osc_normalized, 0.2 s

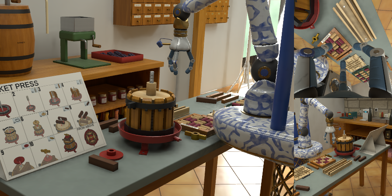R 443 20 247, -1 0 -100, 26 -97 0, 61, tips 0 -39 146, 34 19 147, -33 20 147. Base. Camera -482 1504 572, 57 -78 -25, -80 -60 4

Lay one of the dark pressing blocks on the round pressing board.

[0.055, -0.315, -0.118, -0.002, 0.007, 0.027, 0.13, 0.000, 0.000, 0.000, 0.000, 0.000, 0.000, 0.000, 0.000, 0.000, 0.000, 0.000, 0.000]
